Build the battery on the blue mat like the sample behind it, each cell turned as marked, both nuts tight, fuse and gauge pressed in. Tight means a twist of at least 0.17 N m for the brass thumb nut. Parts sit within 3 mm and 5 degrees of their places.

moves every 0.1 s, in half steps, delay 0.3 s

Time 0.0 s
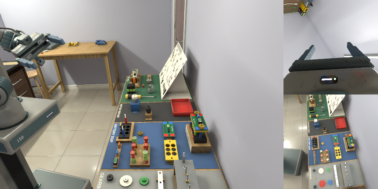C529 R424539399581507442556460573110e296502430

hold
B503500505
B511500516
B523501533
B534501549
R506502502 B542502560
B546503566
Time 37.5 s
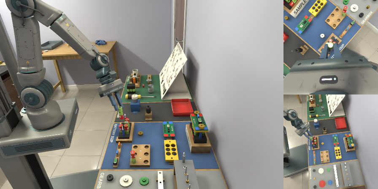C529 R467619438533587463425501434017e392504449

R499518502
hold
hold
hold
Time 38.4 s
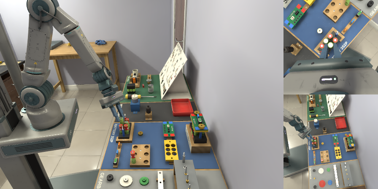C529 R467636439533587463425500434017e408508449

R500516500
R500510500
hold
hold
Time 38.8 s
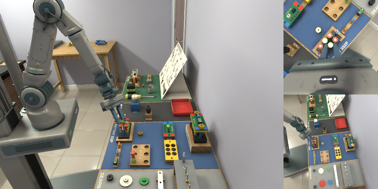C529 R467640439532587462425499434017e413510450

hold
R500500500500500500510
R500500500500500500504
R500492500
R500478500
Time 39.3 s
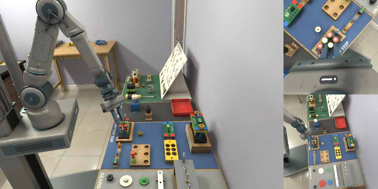C529 R467641439532587462425499434017e414511450

R501468496
R503462487
R510470467502498501500
R519484439502496501500
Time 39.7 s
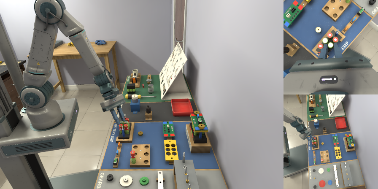C529 R467639439532587462425499434021e412510450

R526496417502494501506
R528500408502494501500
R526500404502494501500
R529500403503494500500
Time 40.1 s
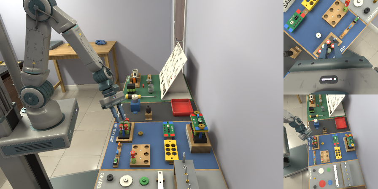C529 R469633432532587463426499432021e406507447

R529500403503494500500
R527500405502496501500
R525500411502496501500
R523498424502494501500
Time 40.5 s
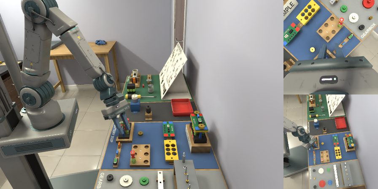C529 R475633411533588466430499429027e409509439

R516502447
R508510473
R503512492
hold
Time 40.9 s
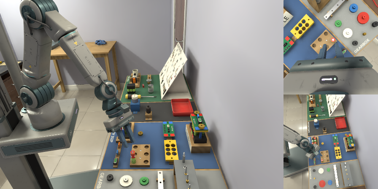C529 R481633392533589468432499427027e412511428

hold
hold
hold
R500508503
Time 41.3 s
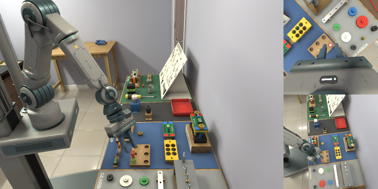C529 R482635388534589469433499426027e414513426

R500516503
R502522501e521510506
R500522500
R498518499
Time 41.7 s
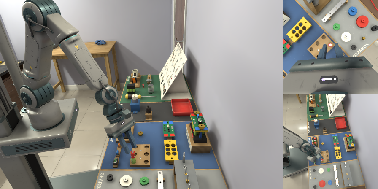C529 R482636389534589469433499426027e414513427

R502512501
R500506500
hold
hold
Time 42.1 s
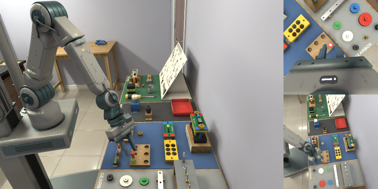C529 R482640389534589469433499426027e419515429

R500500500500500500486
hold
hold
hold
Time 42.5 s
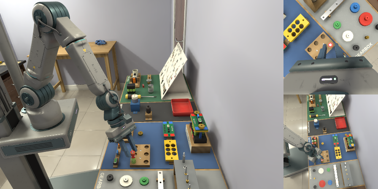C529 R482641389534589469433499426027e420516430

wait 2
R500486500
R500468500
R498440499
R500420500
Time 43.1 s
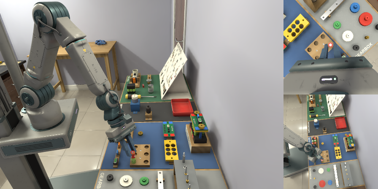C529 R482640389534589468433499426017e420516430

R499410504
R497414513
R491438538
R483466565
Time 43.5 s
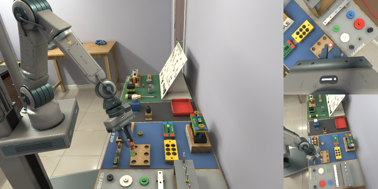C529 R482626389534589468432499426017e408511425

R477486586
R475496595
R475500599
R475500599
